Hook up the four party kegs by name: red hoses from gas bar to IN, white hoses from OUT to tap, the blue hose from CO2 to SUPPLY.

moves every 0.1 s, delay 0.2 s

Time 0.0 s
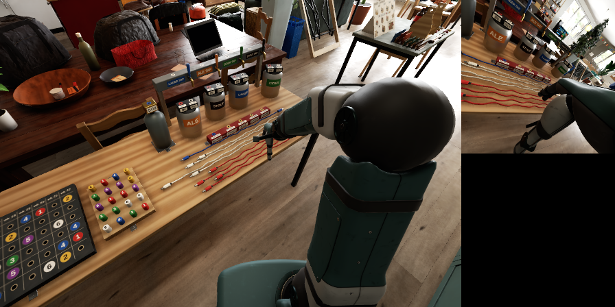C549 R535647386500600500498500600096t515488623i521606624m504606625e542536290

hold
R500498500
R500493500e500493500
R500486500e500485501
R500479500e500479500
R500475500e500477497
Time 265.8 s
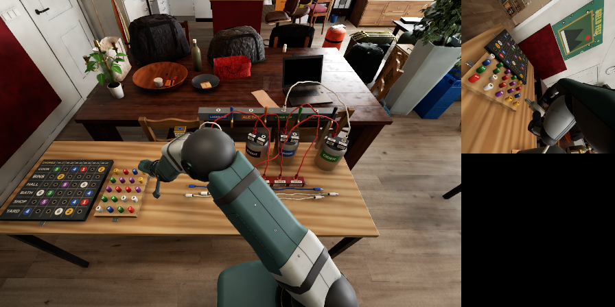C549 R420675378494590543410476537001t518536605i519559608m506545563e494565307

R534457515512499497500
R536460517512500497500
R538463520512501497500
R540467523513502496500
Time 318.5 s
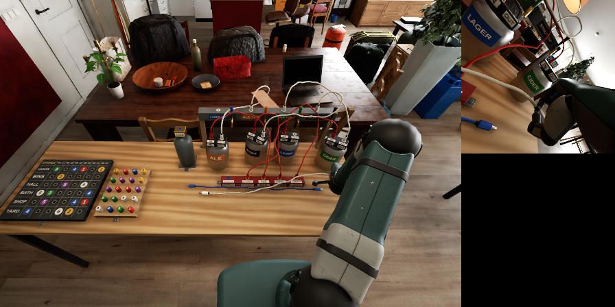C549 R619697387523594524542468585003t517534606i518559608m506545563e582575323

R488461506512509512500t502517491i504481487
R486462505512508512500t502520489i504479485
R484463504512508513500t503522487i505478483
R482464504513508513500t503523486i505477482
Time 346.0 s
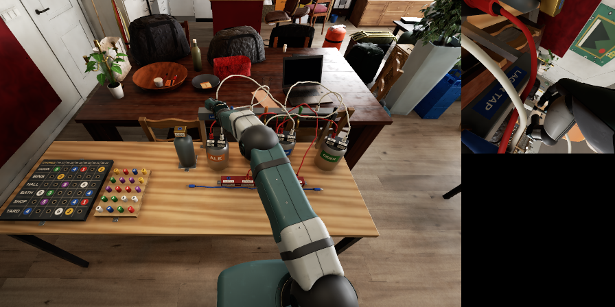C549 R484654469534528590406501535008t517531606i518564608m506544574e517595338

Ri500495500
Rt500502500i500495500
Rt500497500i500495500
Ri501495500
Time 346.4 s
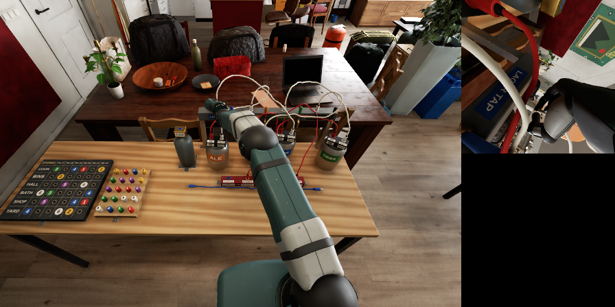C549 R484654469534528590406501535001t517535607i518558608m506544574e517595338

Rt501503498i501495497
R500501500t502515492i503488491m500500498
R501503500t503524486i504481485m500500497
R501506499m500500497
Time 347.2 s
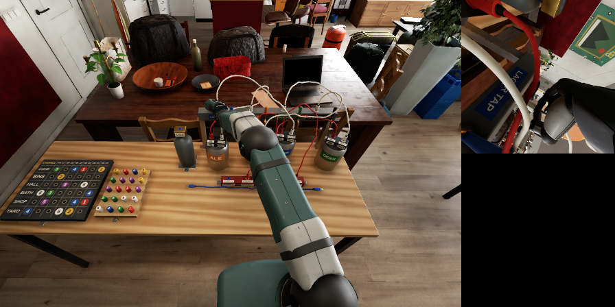C549 R484655470534527590406500535000t517538605i519554607m506544570e517596339

R501527500m500500497
R501522499m500500497
R501515499t505523485m500500497
R501509500
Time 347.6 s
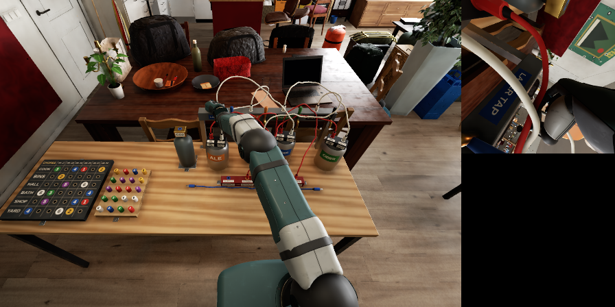C549 R483657470533527590406499535000t516538605i519554607m506544566e517598340

R501508500
R501508500t505524484i506477482m500501498
hold
hold
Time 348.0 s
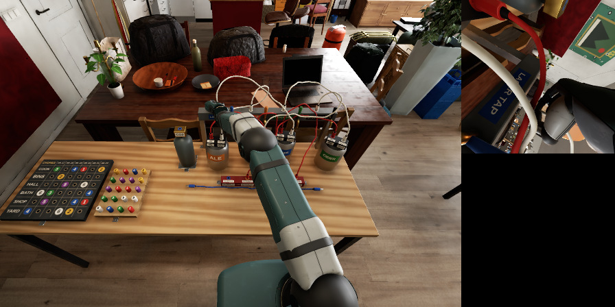C549 R484656470534528590406500535000t516538605i519554607m506544563e517597339

R500503500t505521486i505480484m500500501
R499498498t503509494i502492493m500499505
R497496492t501495501i499508499m500501508
R495493484500499500500t501489501i498514500m500499509
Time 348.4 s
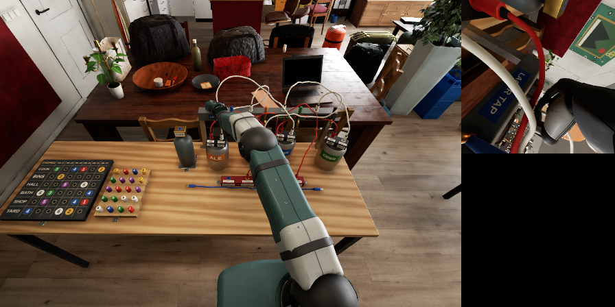C550 R484656468534529590406500535000t516538605i519554607m507544565e517596338

R496485469500498501500t501488501i498515500
R501476459t500491501i499509501m500499504
R507470455498500503500t500497501i500502501
R512468454497501504500
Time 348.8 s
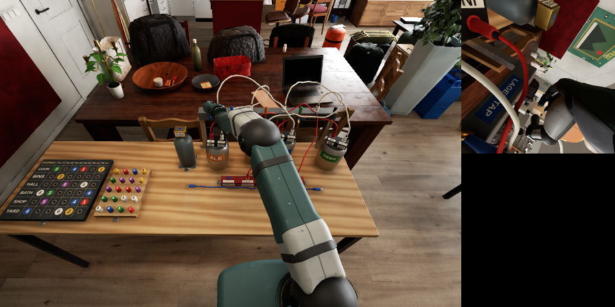C549 R483649455531529590406499533015t517526606i517569607m507543573e517581333

R515472451495502506500
R517479448493503509500
R518487447491504513500
R518494447490506515500
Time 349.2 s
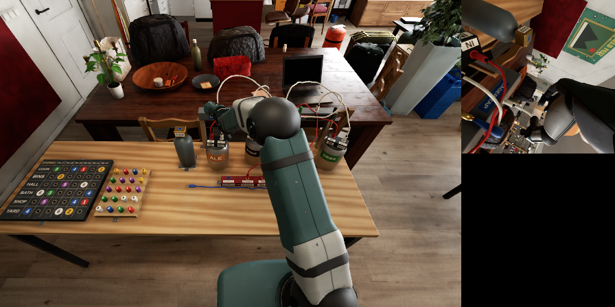C549 R487640437530537588407493535015t517526607i517568608m507543574e521560320

R518499448489506516500
R518502449488507516500
R518503450488507516500
R517503451489508515500
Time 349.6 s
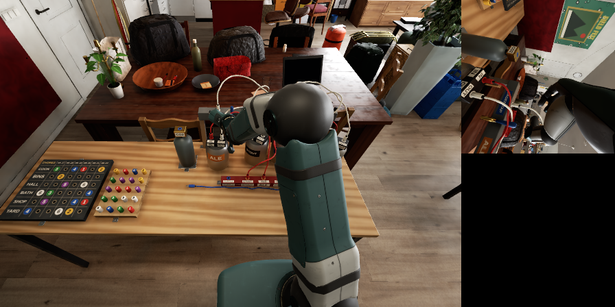C549 R494639415527556578413479545015t517526607i517568608m507544574e526547307

R515504452489508515500
R513506455489508516500
R507511462488508516500
R501517469488508516500
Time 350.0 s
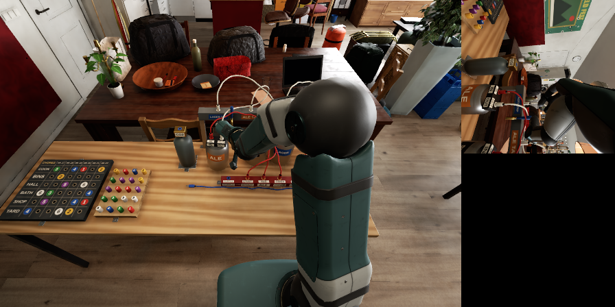C549 R500641395520572566424469557015t517526607i517568608m507544574e530539295

R493524478488507515500
R487529486488507515500
R479536494488506515500
R472541501488506515500
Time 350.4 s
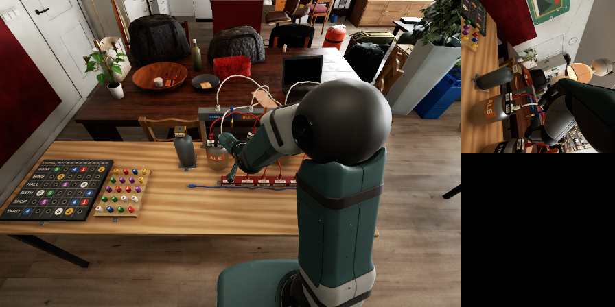C549 R497651384508586551439464570015t517526607i517568608m507544574e529540296

R467544506488506515500
R466545509488506515500
R466546508488507514500
R466546508488507514500
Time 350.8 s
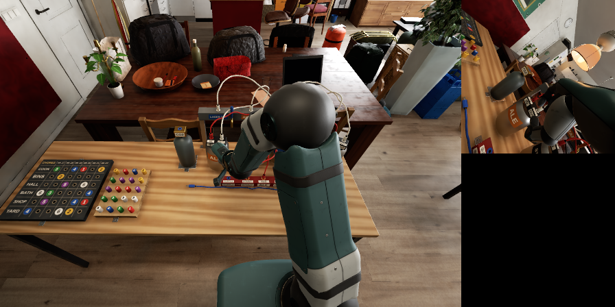C549 R484669385493593535453466581014t517526607i517568608m507544574e521550309

R465546508488508513500
R465546508487508513500
R465546508488508512500
R466546508488509512500
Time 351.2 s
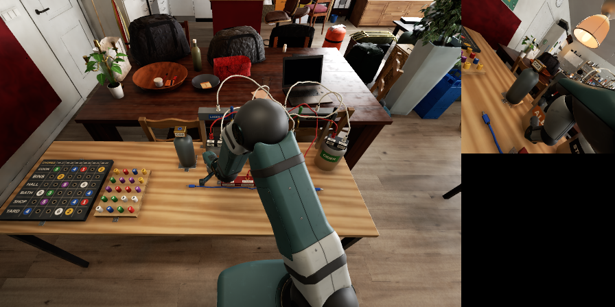C549 R470689388478596519469475591014t517526607i517568608m507544574e510566321

R467546509488509512500
R468545508488509511500
R473544507490508509500
R479542505492506506500
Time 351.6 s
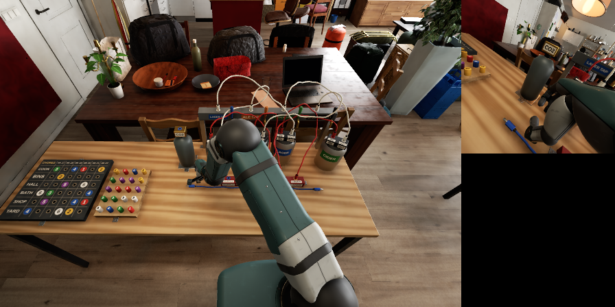C549 R455709391464593506484488598014t517526607i517568608m507544574e501585327

R487540503495504504500
R494535502
R498528501500501501500
R500520501
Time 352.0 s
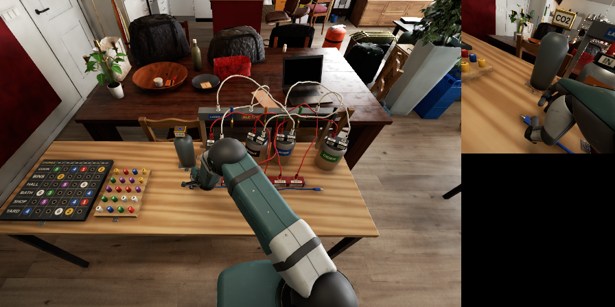C549 R448725392458591500491496600014t517526607i517568608m507544574e497601330

R501511500
R501504500
hold
hold
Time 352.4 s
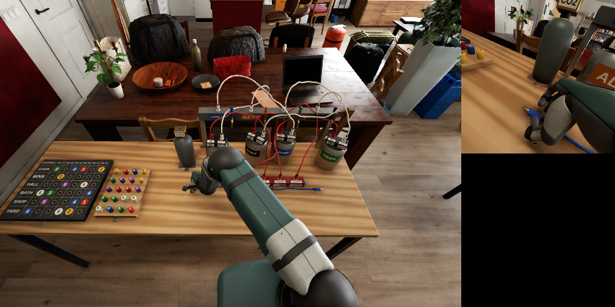C549 R448731392458591501492495600014t517526607i517568608m507544574e497607331

R500507503t500502499i500498499
R500515506t500506498i501494498m500500498
R500518505t500503499i500497499m499500500
R500514502t501506498i501494498m500500498
R501508500500500500500t500498501i499502501m500500502
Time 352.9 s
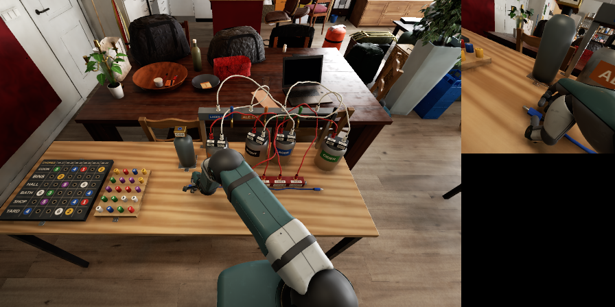C549 R448735394458591501492495600010t517529606i518564607m507544573e497612332

R501503500
Rm500500502
Rt500497501
Rt500502501i501497500
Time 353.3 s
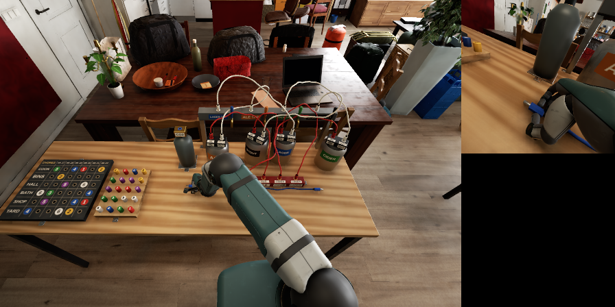C549 R448738394458591501492495600009t518530606i517565607m506543574e497614332

Rt500504500i501495500
hold
Ri500495500
Rt500502500i500498500
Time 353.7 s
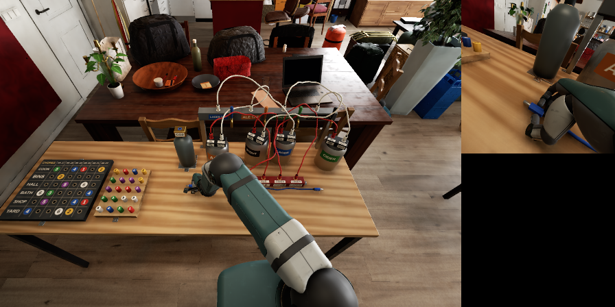C549 R448738394458591501492495600006t518532606i518562608m506543574e497614332

Rt500504498i501494497m500500499
Rt501514493i503486491m500500497
Rt502520488i504481487
Rt502516491i503485491m500500497
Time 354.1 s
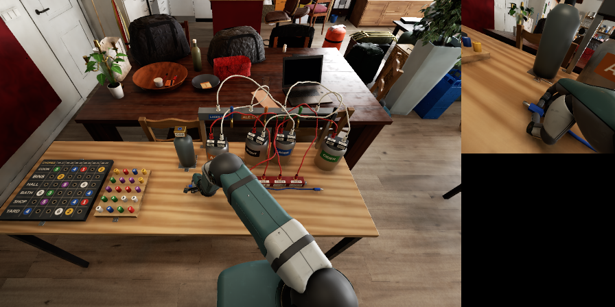C549 R448738394458591501492496600003t518533605i519559607m506543573e497614332

R500496500t502513494i502486493m500500497
R500491500t501509496i502489495m500500497
R500487500m500500497
R500487500t501510495m500500497
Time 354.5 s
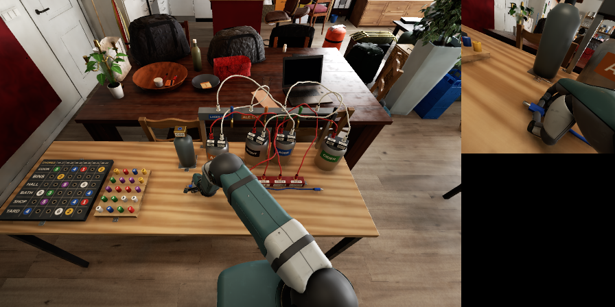C549 R448737394458591501492495600001t518535605i518559607m506543569e497612332

R500490500
R500495500m500500497
hold
hold
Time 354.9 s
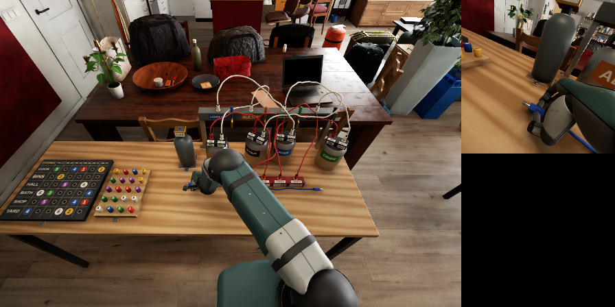C549 R448733394458591501492495600002t518534605i519559607m506543566e497609331

Rm500501498
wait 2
R499495501501498499500
R497489502503496498500
R494477504505493496500
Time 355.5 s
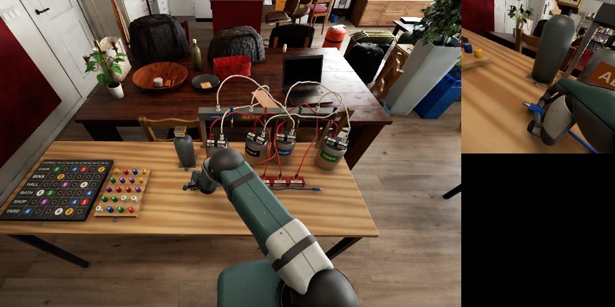C549 R448732394458591501492495600002t518534605i519559607m506544563e497608331

R491467505508490493500
R489459507510487491500
R488457507511486491500
R487456507511486491500
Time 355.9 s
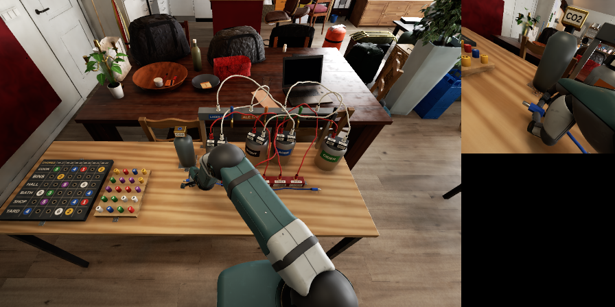C549 R446722396465594505480487597002t518534605i519559607m506544563e497599330

R487457507511487491500
R488456507511487490500
R488456507512487490500
R489456506512487490500
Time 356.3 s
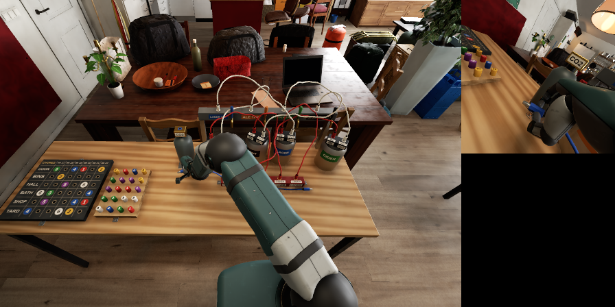C549 R441704400476596515459476588002t518534605i519559607m506544563e497587326

R490457504512488490500
R493457500512488490500
R496457496512488490500
R500457491512488490500
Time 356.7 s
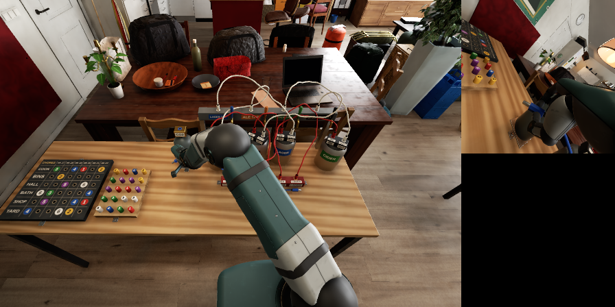C549 R437683402487595530438469572002t518534605i519559607m506544563e499576321

R502457488513488490500
R503458488513489490500t501511495i502488494m500501500
R504460489513489490500t501512494
R504465494513490490500t501511495i502489494
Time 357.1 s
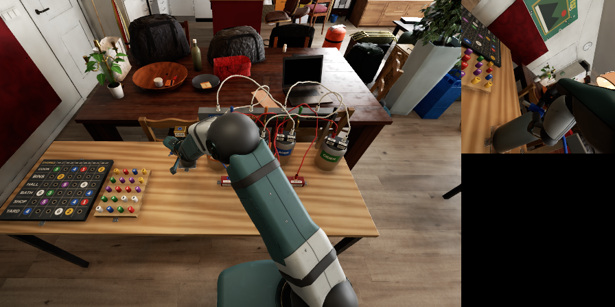C549 R438665399494589546422467554003t518534605i518559607m506545563e502563313

R503471501513490489500t501510495
R502478510514491489500
R500484517514492488500
R500491526514493488500
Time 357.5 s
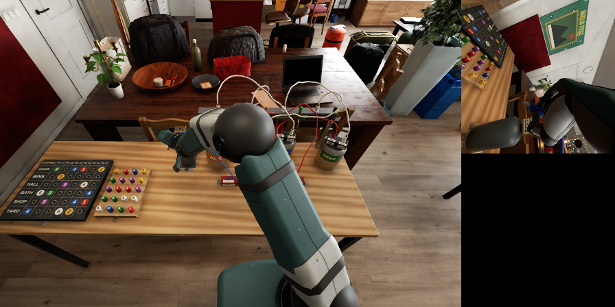C549 R439653398499580560412471538003t518534606i518559607m506545563e505556308

R499497533514494488500
R498504540515494488500t501511494i502488494
R497508545515495488500
R496511547515495487500t502514493i503486492
